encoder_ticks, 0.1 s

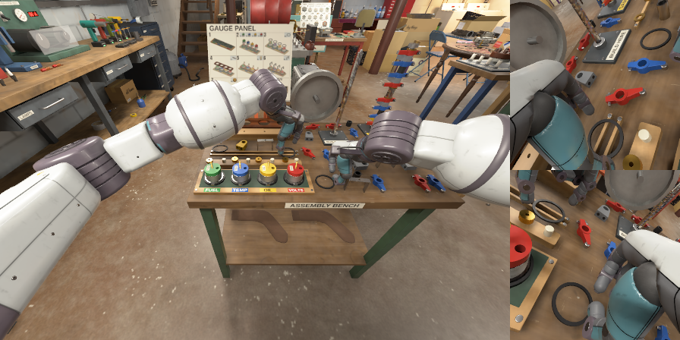R joints 119 66 -89 126 49 -73 72, 691 -256 22, 0 0 -100, 100 -8 0, 5, tips 24 40 133, 27 77 135, 8 54 93. L joints 110 21 -71 90 60 -68 24, 831 -123 46, 0 0 -100, -74 67 0, 45, tips 22 -13 153, 21 -103 155, 9 -54 93. Torso joints 274. Base. Head 0 43. Camera 262 0 448, 73 0 -68, 0 -100 0
3397,2800,1037,3486,2604,1221,2864,5,24,40,133,27,77,135,8,54,93,3301,2282,1237,3070,2727,1272,2320,45,22,-13,153,21,-103,155,9,-54,93,274,0,0,2048,2049,2537

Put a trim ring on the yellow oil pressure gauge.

3393,2800,1036,3486,2600,1223,2865,5,24,40,133,27,76,135,8,54,94,3301,2282,1237,3070,2727,1272,2320,46,21,-13,154,21,-103,155,9,-55,93,274,0,0,2048,2049,2537
